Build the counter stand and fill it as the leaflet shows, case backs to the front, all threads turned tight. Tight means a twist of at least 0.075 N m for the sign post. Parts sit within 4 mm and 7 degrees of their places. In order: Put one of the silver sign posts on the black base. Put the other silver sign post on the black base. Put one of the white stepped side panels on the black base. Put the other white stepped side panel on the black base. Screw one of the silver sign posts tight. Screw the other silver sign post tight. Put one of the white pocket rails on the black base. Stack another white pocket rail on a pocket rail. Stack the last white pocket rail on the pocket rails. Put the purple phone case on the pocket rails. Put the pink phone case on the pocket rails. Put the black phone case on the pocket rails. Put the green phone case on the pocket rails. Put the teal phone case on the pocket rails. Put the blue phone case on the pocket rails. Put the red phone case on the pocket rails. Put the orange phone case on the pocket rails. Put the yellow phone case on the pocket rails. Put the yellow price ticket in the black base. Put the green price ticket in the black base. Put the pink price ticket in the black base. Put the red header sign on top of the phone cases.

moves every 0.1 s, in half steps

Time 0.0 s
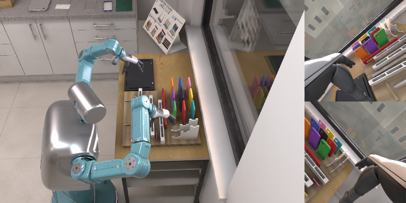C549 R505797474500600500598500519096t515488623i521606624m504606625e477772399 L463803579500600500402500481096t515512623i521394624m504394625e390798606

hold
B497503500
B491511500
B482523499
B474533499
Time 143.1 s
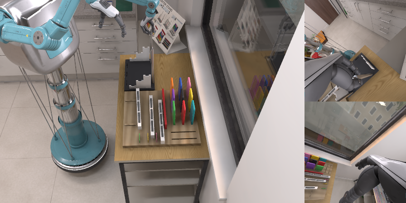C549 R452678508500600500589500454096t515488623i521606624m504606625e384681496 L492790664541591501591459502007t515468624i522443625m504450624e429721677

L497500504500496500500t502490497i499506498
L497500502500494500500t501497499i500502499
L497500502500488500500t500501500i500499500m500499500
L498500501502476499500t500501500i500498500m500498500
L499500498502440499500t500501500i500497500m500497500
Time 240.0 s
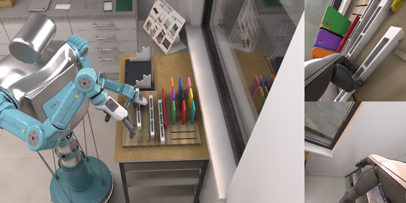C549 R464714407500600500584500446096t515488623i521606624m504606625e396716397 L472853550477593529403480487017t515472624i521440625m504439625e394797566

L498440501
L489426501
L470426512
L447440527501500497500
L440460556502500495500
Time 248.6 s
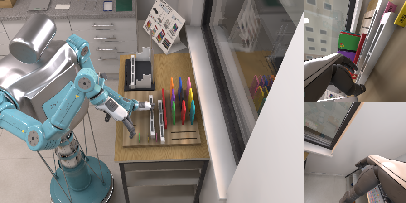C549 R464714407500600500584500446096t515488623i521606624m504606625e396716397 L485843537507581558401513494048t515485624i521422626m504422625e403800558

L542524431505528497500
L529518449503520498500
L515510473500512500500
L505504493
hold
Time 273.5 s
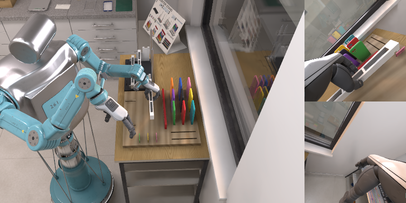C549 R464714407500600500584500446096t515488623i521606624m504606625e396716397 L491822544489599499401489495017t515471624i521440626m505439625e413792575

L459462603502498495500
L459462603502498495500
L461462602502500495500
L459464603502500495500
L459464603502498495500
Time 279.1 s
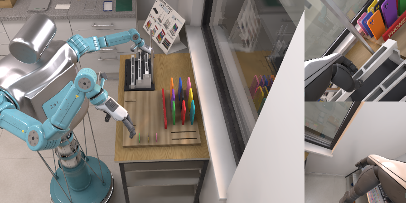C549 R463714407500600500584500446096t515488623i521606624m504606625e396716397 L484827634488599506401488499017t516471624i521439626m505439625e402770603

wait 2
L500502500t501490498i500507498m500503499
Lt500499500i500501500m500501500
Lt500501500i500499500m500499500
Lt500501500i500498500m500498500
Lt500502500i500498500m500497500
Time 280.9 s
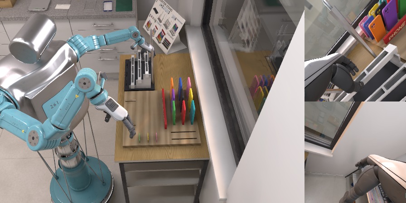C549 R464714407500600500584500446096t515488623i521606624m504606625e396716397 L485820633488599506401488499031t515476624i521429625m505431625e401768604

L461426458t500498500i500503500m500501500
L444424444499500498500t500495499i500503500m500502500
L438426438498502497500t500502501i500499501m500500501
L441430430t500499500i500500501m500501500
L452438422496502497500t500503501m499500500
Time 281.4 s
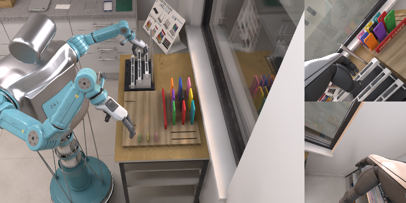C549 R463714407500600500584500446096t515488623i521606624m504606625e396716397 L471801617491599506400491500026t515472624i521431626m505432625e384767603

L485460412495500496500i500501500
L523486405495500496500
L556510407498502497500
L573526414498502497500
L579532420497502495500
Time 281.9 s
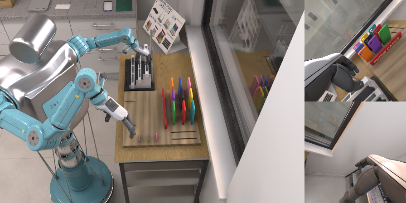C549 R464714407500600500584500446096t515488623i521606624m504606625e396716397 L481801594495600504400495501027t515474625i521432625m504432625e389771602

L578532422497502495500
L577530421497502495500
L579530420497500495500
L580532421497500495500
L578532422497502495500
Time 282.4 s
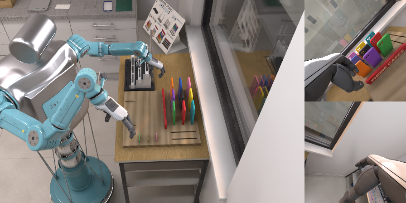C549 R464714407500600500584500446096t515488623i521606624m504606625e396716397 L502809573498600502400498502027t515474625i521432625m504432625e410775598

L577532421497502495500
L577532421499502494500
L577532421
L575530424497500495500
L562524438497500495500
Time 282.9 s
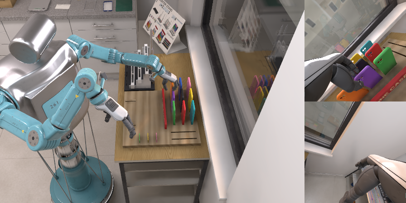C549 R464714407500600500584500446096t515488623i521606624m504606625e396716397 L522817554502600501400502503027t515474625i521432625m504432625e430778587

L543518453
L522510474
hold
hold
hold
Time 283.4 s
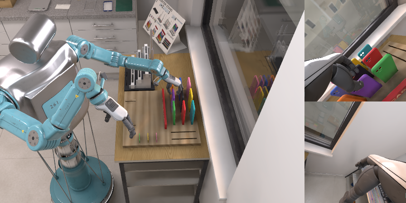C549 R464714407500600500584500446096t515488623i521606624m504606625e396716397 L527819549503600500400503503027t515474625i521432625m504432625e435780581

hold
L500500500
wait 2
L497512499
L495526498
L493532499
L494530501499500498500
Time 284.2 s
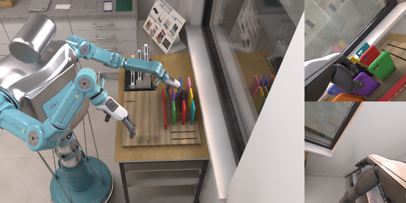C549 R464714407500600500584500446096t515488623i521606624m504606625e396716397 L526823549503600500400503503027t515474625i521432625m504432625e434781580

L493528499
L493526499
L496518500
hold
hold
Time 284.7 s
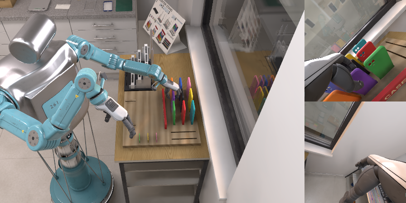C549 R464714407500600500584500446096t515488623i521606624m504606625e396716397 L525828549504600500400504503027t515474625i521432625m504432625e432783580

hold
Lt499495500i501503500m500503500
Lt501490498i501506499
Lt501490498i501506499m500503500
Lt501490498i500506499m500504500
Lt501491498i500506499m500504500
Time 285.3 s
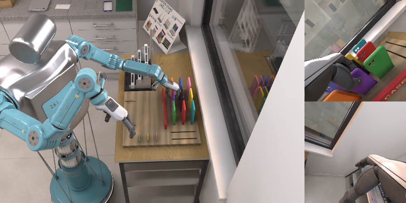C549 R464714407500600500584500446096t515488623i521606624m504606625e396716397 L525828549504600500400504503010t516463623i522439624m504437625e432783579

Lt501491497i500506498m500504499
Lt502491497i500506498m500504499
Lt501493498i499506498m500505499
Lt501494498i499506498
Lt500493498m501504499
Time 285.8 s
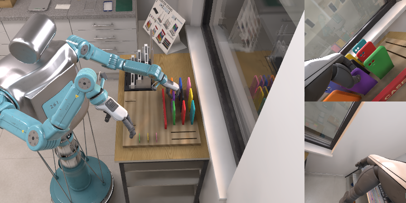C549 R464714407500600500584500446096t515488623i521606624m504606625e396716397 L525828549504600500400504503000t517456621i522444623m504443624e432783579

Lm501505499
Li499505498m501505498
Lm500506497
L500486500
L500462500
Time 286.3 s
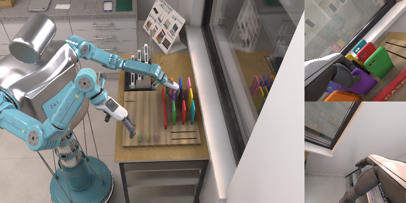C549 R464714407500600500584500446096t515488623i521606624m504606625e396716397 L525826549504600500400504503000t517456622i521444623m504445624e432783580

L498440501
L491428500
L474424498
L452420499
L431422499
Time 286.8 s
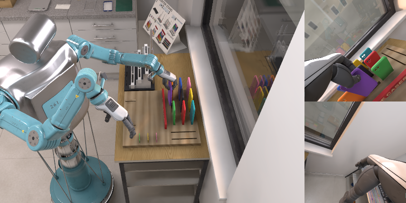C549 R464714407500600500584500446096t515488623i521606624m504606625e396716397 L517807549504600500400504503000t517456622i521444623m504446624e431779585

L421422498
L415424499
L415426504
L414434518500500500500
L414444539502500499500
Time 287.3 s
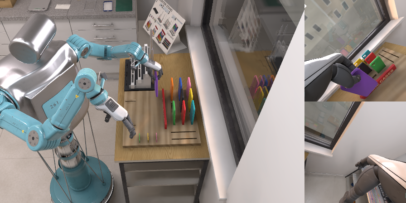C549 R464714407500600500584500446096t515488623i521606624m504606625e396716397 L496788551506600500400506503000t517457622i521444623m504446624e422777593

L420460563504500495500
L432480584504500495500
L442494597504498495500
L446498601505498493500
L447500603507500492500
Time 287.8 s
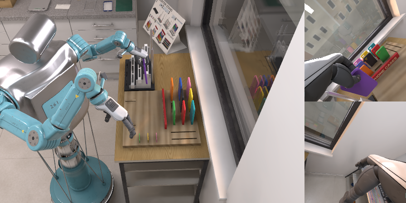C549 R464714407500600500584500446096t515488623i521606624m504606625e396716397 L479784573512599504401512503000t517456622i521444623m504446624e397780595

L447500603507500492500
L449502602505498493500
L449502602505498493500
L449502602505498493500
L448500600505500493500
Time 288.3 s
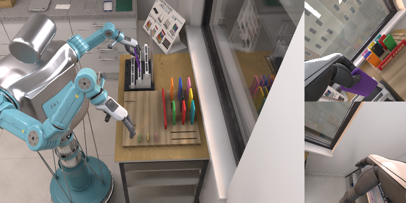C549 R464714407500600500584500446096t515488623i521606624m504606625e396716397 L466784600519598508402519503000t517456622i521444623m504446624e374778590

L453500601505500493500
L464500607507498492500
L482502608507498492500
L506502609505500493500
L527502606505500493500
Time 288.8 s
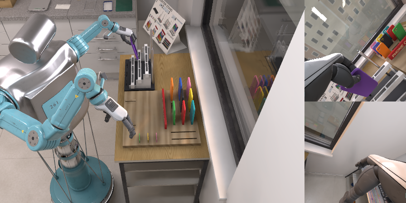C549 R463714407500600500584500446096t515488623i521606624m504606625e396716397 L461784628526596512403526504000t517457622i521444623m504446623e369774591

L541500603507498492500
L549502596507498492500
L551504591505498493500
L540514572504498495500
L523528537
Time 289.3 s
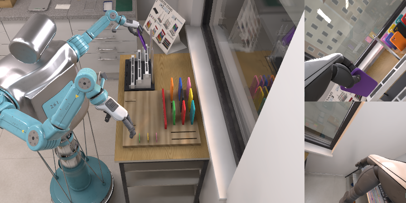C549 R464714407500600500584500446096t515488623i521606624m504606625e396716397 L471786651531594516405531504000t517457622i521444623m504446623e383770601

L509528511502500499500
L503516501
L500504500502500499500
hold
hold
hold
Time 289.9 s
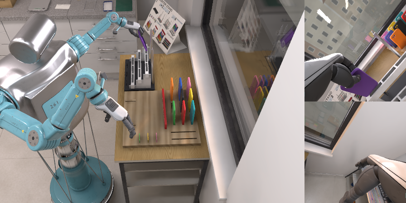C549 R464714407500600500584500446096t515488623i521606624m504606625e396716397 L472789651532593517405532504000t517457622i521444623m504446623e384771600

hold
hold
L499502498501508502500
L499506498503516501500
L500510500503514501500
L498512501
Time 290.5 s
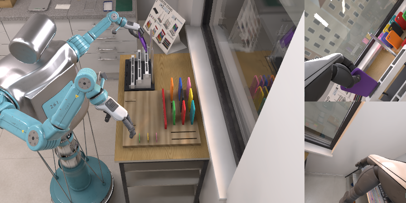C549 R464714407500600500584500446096t515488623i521606624m504606625e396716397 L472790651533593515406531512000t517457622i521444623m504446623e385770601

L491508500
L488502500
L499498498499500507500
L515498498500500516500
L527496499500500521500
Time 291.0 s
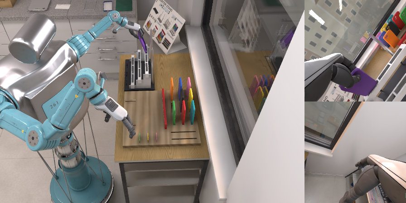C549 R463714407500600500584500446096t515488623i521606624m504606625e396716397 L472791651526595515404524512000t517457622i521444623m504446623e386769603

L527498499499500519500
L522498495500500516500
L521498493502500515500
L522500490500500516500
L521502493499500514500
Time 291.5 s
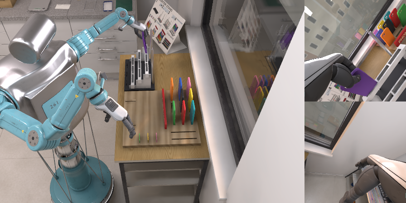C549 R464714407500600500584500446096t515488623i521606624m504606625e396716397 L478791649511598514401509512000t517457622i521444623m504446623e392762608

L515502506493500508500
L507502517488500502500
L503502521484500500500
L501502522484500500500
L502502524484502500500
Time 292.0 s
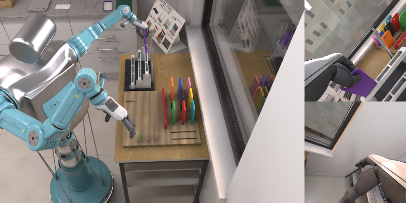C549 R464714407500600500584500446096t515488623i521606624m504606625e396716397 L479792653509600502401509511000t517457622i521444623m504446623e400758610

L503504521487502501500
L501512513494500497500
L497520506500498496500
L495516503503500496500
hold
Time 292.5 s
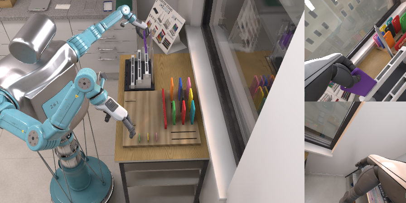C549 R463714407500600500584500446096t515488623i521606624m504606625e396716397 L479795656511599499401511512000t517457622i521444623m504446623e403757610

hold
hold
Lt499503502i499497500m500497500
Lt499501502m501497500
Lm501497500
Lt499503502i499497500m501497500
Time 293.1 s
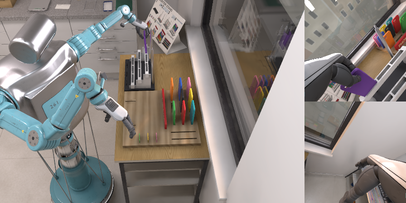C549 R464714407500600500584500446096t515488623i521606624m504606625e396716397 L479795656511599499401511512001t516458624i520441623m505443623e403757610

Lt499504501i500497500m500497500
Lm499497500
Lt500502500i501496501m499497500
Li501495501m500496500
Li501494502m500496501
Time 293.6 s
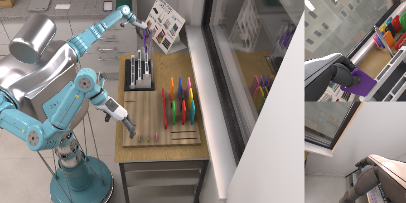C549 R464714407500600500584500446096t515488623i521606624m504606625e396716397 L479795656511599499401511512011t515462625i521435624m504438623e403757610

Li500495501m500496501
Li500495501m500495501
Li500496500
Li500496500m500496501
L499498498500500491500i500496500m500496501
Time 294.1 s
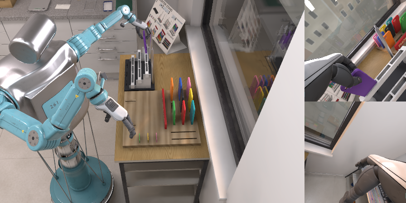C549 R464714407500600500584500446096t515488623i521606624m504606625e396716397 L479795656512599499401512512018t516462625i521428625m504431625e403757610

L497494499501500477500m500496500
L496492500501500465500i500498500m500496500
L494490501500500463500m500497500
L496490500500500463500
L497490499501500461500
